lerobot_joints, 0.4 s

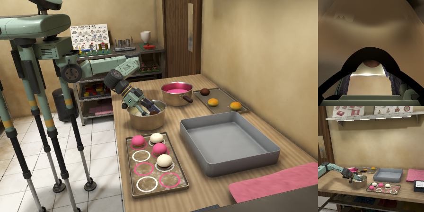R joints -26 92 87 129 -46 -88 -87, 694 -284 49, 71 -21 -67, 28 96 0, 60. Torso joints 591. Base. Camera 780 -1249 556, -5 90 -43, 100 3 -5
{"j1.pos": -25.9, "j2.pos": 91.9, "j3.pos": 86.8, "j4.pos": 128.8, "j5.pos": -45.6, "j6.pos": -88.4, "j7.pos": -87.0, "grip.pos": 50, "t1.pos": 591.2, "forward.pos": 0.0, "left.pos": 0.0, "turn_left.pos": 0.0}

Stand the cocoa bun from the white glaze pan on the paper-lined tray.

{"j1.pos": -25.9, "j2.pos": 91.9, "j3.pos": 86.7, "j4.pos": 128.8, "j5.pos": -45.7, "j6.pos": -88.4, "j7.pos": -86.9, "grip.pos": 52, "t1.pos": 591.2, "forward.pos": 0.0, "left.pos": 0.0, "turn_left.pos": 0.0}
